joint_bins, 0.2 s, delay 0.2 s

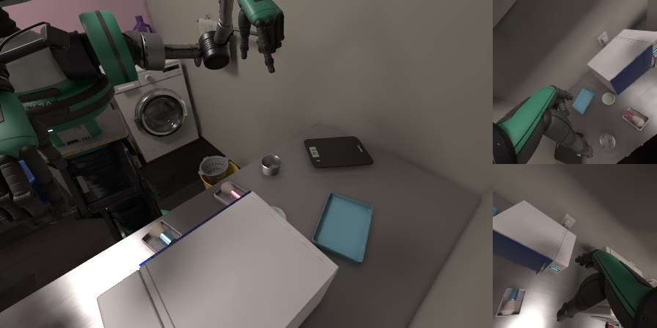R joints 85 11 -60 99 47 -110 68, 472 49 336, 0 -1 -100, 100 0 0, 96, tips 15 -12 123, 21 106 124, 4 106 125, -13 107 122, -28 104 102. L joints 9 75 41 108 81 -103 8, 371 476 400, 0 1 -100, -100 0 0, 72, tips 15 12 123, 16 -104 124, 6 -45 82, -10 -40 78, -22 -38 79. Torso joints 336. Camera 818 186 568, -65 35 -68, 52 85 -6

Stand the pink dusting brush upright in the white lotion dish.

128 128 128 128 128 128 128 255 128 128 128 128 128 128 128 128 128 128 128 128 128 128 128 128 127 128 129 128 128 127 177 128 124 129 128 132 128 128 128 128 128 127 126 128 127 125 128
